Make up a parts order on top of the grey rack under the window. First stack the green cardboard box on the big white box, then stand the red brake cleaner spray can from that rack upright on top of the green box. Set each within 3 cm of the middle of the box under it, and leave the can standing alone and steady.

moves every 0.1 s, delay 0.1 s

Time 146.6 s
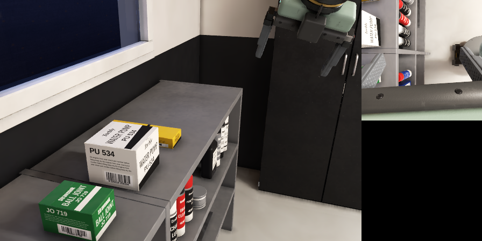C523 R549537400494585552594523473110e632529357

hold
R495503500500498500500
R488508501501495500500
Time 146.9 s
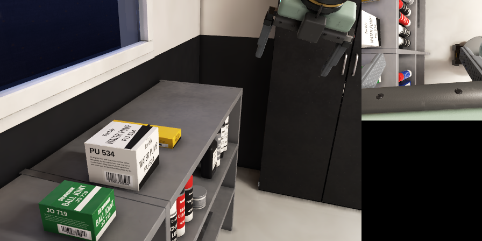C523 R548538400493585552594523475110e632529357

R479515503502490499500
R471520503503486499500
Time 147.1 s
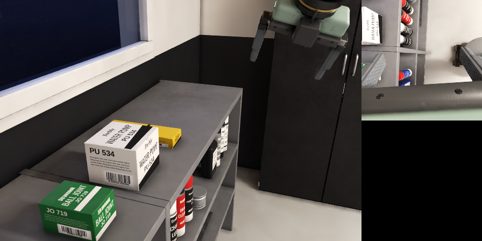C523 R545540401491585553595523479110e632528358

R465524503504484499500
R462526503504482499500
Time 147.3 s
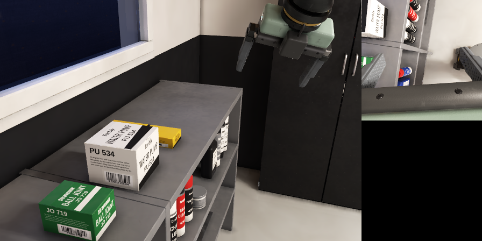C523 R536546402485583554597522494110e630528360

R461527504504481499500
R460527504504481499500
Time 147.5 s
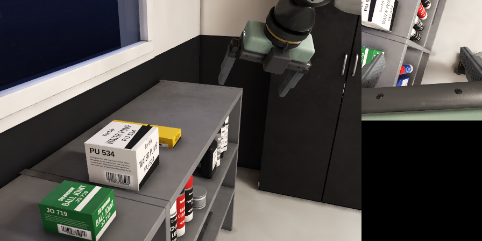C523 R530550402479582554598521505110e629527361

R460527503504482499500
R460528503504482499500
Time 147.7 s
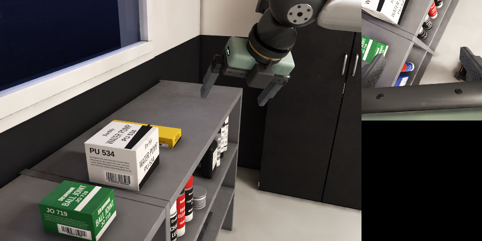C523 R519558403471580553596519522110e624527365

R460528503504481499500
R460527503504481499500
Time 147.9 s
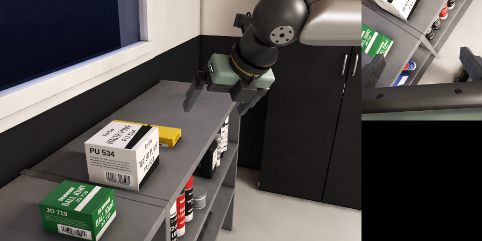C523 R510564404465579550592517536110e620526368

R460528503503481499500
R460528503504481499500
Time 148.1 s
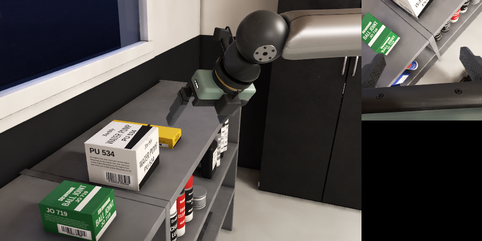C523 R501570405459578547586515550110e616526372

R460529503504481499500
R459529503504481499500
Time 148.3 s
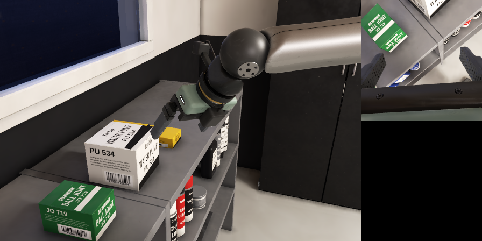C523 R495575405455577544580513559110e613526373

R458530504504482499500
R458531504504482499500
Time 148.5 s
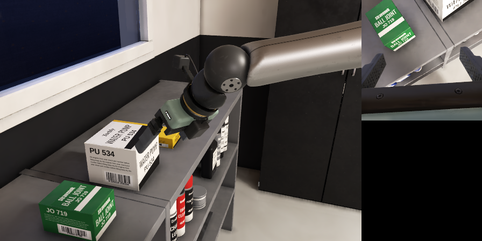C523 R486582405450577540571510570110e607527377

R457532504504481499500
R457533505504481499500
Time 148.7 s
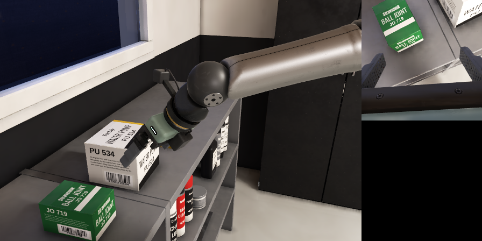C523 R476589406446576535561507579110e599528381

R456534505503482499500
R457535505503483499500e461519529
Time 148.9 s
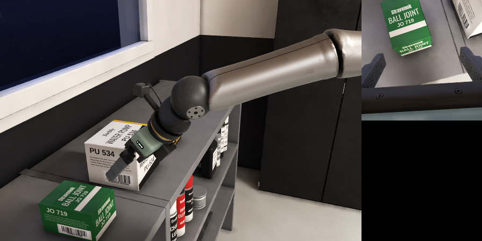C523 R464598407441576527546504589110e587532389

R460534506503486500500
R465532507502490500500
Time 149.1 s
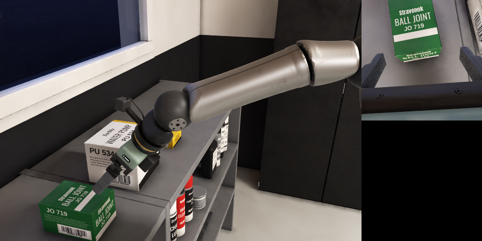C523 R456606408439576522536501593110e579537395

R473526506501494500500
R481519506
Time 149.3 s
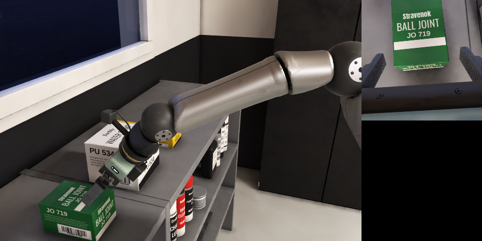C523 R450611409439576520531500595110e575539397

R490511504
R496504501
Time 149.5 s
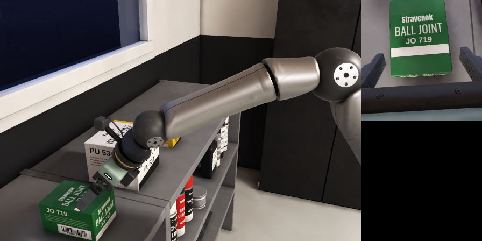C523 R447614410438576520531500595110e570543399

hold
hold
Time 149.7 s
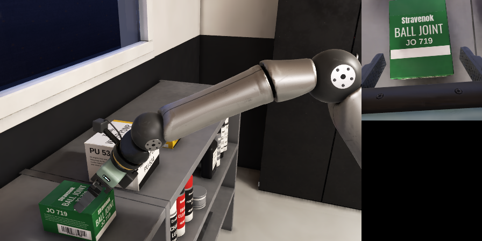C523 R447615410438576520531500595110e569543400

hold
R498502500501500500500
R494506499
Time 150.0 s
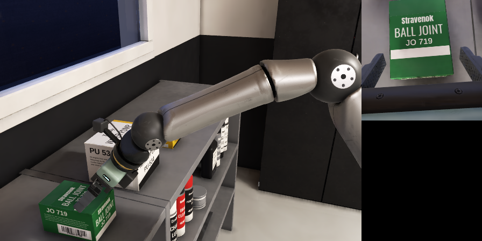C523 R446615410438576520531500595110e569543399

R489511501
R487516504
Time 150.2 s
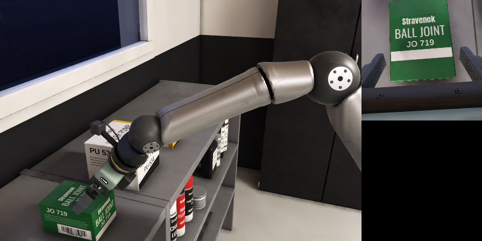C523 R444617410438576520531500595110e566545400

R484520505
R483520505
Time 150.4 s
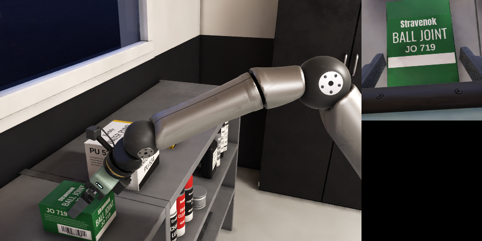C523 R442620411438576520531500595110e565547400

R485518505
R489513504
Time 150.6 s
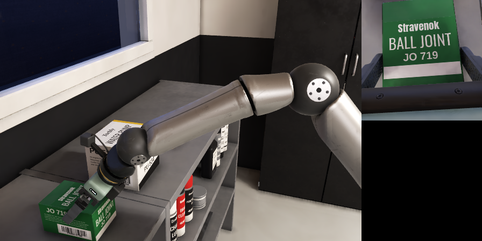C523 R437626413438576520531500595110e559552401

R495507502
R499502500
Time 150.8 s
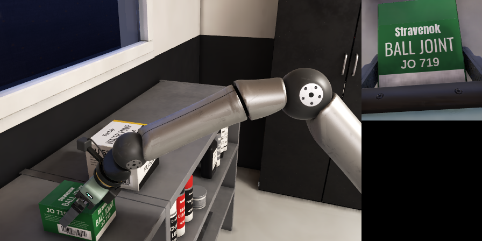C523 R436627413438576520531500595110e558553402

hold
hold
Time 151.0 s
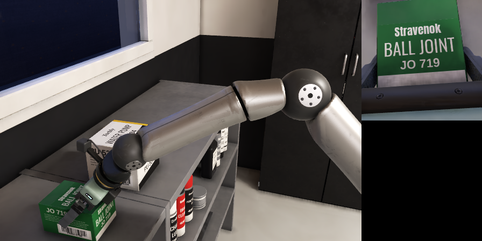C523 R436628413438576520531500595110e557553402

R500500500500500500496
hold
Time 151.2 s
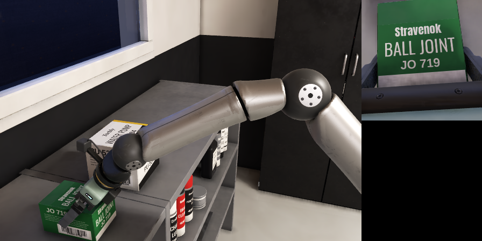C523 R436628413438576520531500595107e557553402

R500500500500500500496
hold
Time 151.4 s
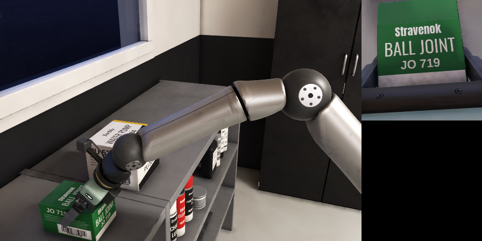C523 R436628413438576520531500595103e557553402

R500500500500500500496
hold
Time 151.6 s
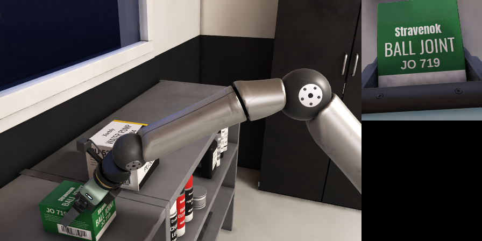C523 R436628413438576520531500595100e557553402

R500500500500500500496
hold
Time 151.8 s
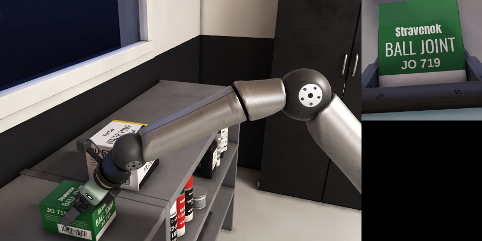C523 R436628413438576520531500595100e557553402

R500499500500500500496
R500491500500500500505
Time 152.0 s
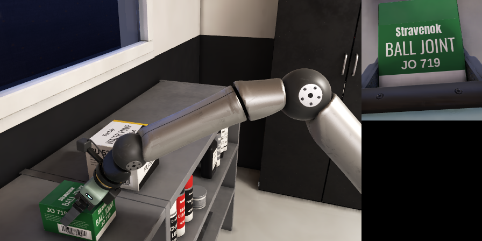C523 R436628413438576520531500595099e558553402

R500481500
R500466501
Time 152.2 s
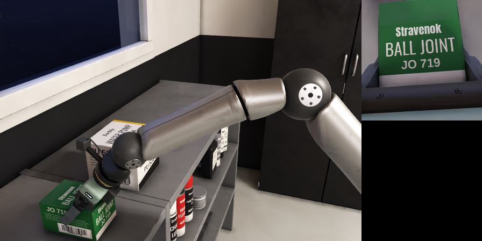C523 R436626413438576520531500595099e558553402

R502456503
R503451508
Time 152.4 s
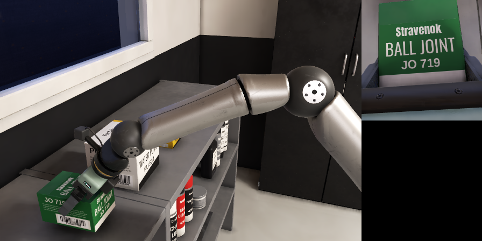C523 R436618414438576520531500595099e559552402

R505450513
R506451518
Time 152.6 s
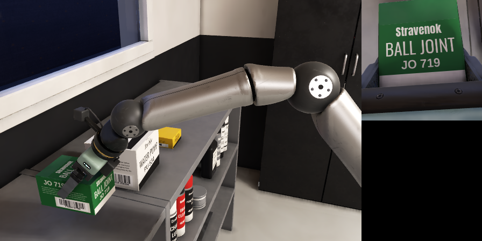C523 R437608416438576520531500595099e562550403

R508453522
R510460529
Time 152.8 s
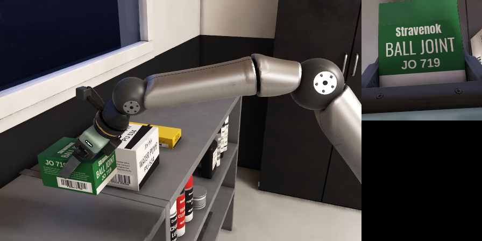C523 R439595421438576520531500595099e565548405

R512468536
R514477543
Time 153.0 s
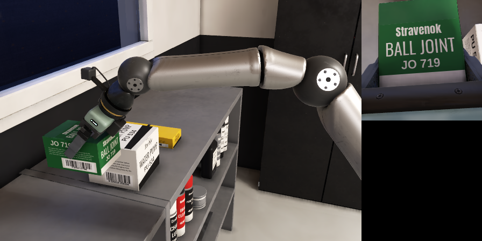C523 R441589427438576520530500595099e566548406

R516485546
R516492548500501501500
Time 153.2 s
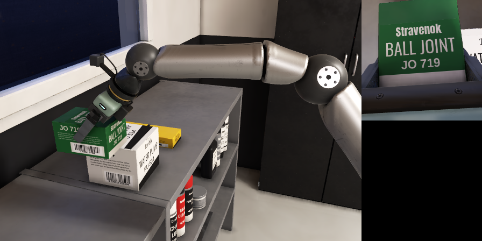C523 R444585437438576520530500595099e569548410

R517496548
R517498547501501500500e510509526
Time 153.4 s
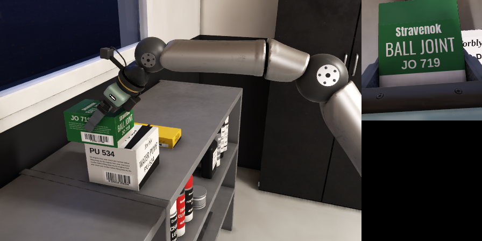C523 R447584447438576520531500595099e571548414

R516499547e510516535
R514504542e510518535
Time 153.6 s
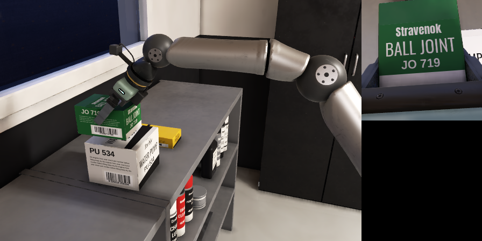C523 R451584458439576521532499595099e573550420

R512509534e510516529
R507513518e508510518
